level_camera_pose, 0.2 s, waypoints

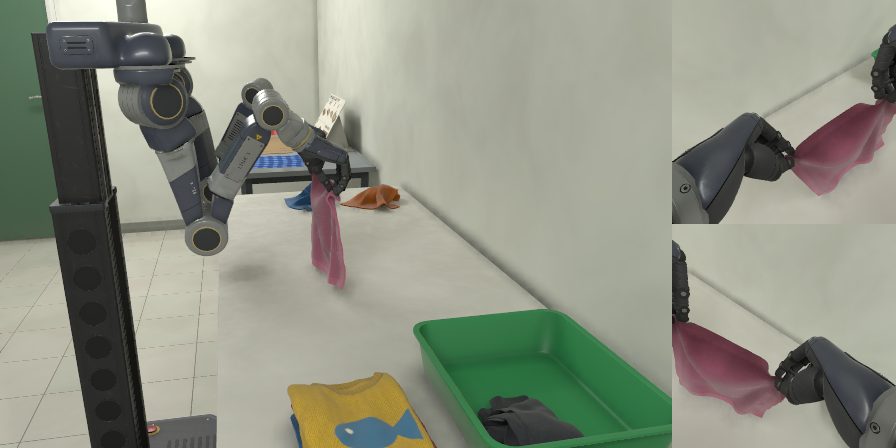R -13 316 1246, 8 97 22, 95 -14 28, 0, tips 17 42 123, 21 57 126, 4 54 125, -12 49 121, -28 51 109. L -57 314 1437, 14 97 -20, -98 11 -14, 0, tips 15 -38 125, 23 -52 126, 3 -47 125, -12 -47 121, -28 -49 109. Base. Camera 1377, 0 31 95, 100 1 0
R497579562508597522595486528000t500500500i500500500m500500500r500500500l500500500 L486579609514597480402511486000t500500500i500500500m500500500r500500500l500500500 B500500500

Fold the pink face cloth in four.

R493573561510597524595484526000t501521491i498485493m501494497r500499500 L484573609517597481402515488000t503472488i496518492m501506496
